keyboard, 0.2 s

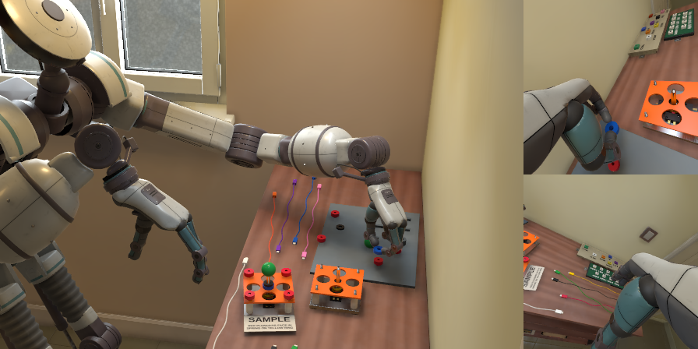R -170 740 1108, 0 100 0, 92 0 -40, 119, tips 21 -14 152, 30 130 154, 6 130 155. L 313 974 1512, -7 100 -4, -56 0 83, 9, tips 24 -36 133, 27 -76 136, 9 -55 84. Base. Camera 1059, 0 45 89, 100 -1 0

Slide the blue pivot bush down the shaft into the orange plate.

L> a34 r17 s26 q1 x9 thumb 0 -1 0 index 1 1 -1 middle 0 -1 -2
